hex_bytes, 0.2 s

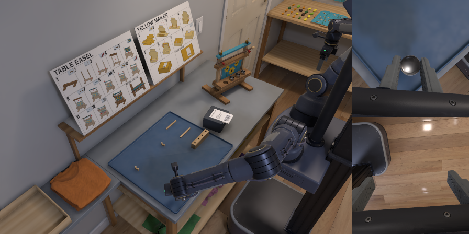R 821 874 1367, 1 100 0, 62 -1 79, 110. L 4 1086 687, -6 87 49, 99 0 12, 29. Base. Camera 1159, 0 69 73, 100 0 0

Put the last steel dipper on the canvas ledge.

80080080080080080000097A8C58088197DF7DEFED800800800
